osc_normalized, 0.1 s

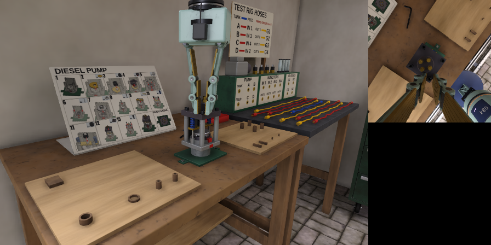R 574 -35 160, 0 0 -100, -88 -48 0, 19. Camera 141 435 283, 71 -65 -26, -68 -74 1

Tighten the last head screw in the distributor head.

[0.005, -0.001, 0.000, -0.001, -0.006, 0.138, 0.79]
